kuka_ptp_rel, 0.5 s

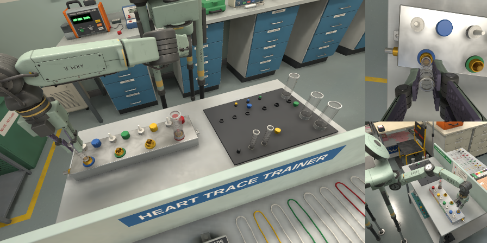R joints 16 111 93 61 70 97 95, 649 -466 145, 0 0 -100, -12 99 0, 17. Torso joints 606. Base. Camera 1040 -175 521, -69 11 -71, 26 96 -11

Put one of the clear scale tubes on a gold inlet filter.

PTP_REL {A1 -0.28, A2 0.45, A3 1.59, A4 0.87, A5 -1.14, A6 -1.42, A7 -19.95}
GRIP(12.5)
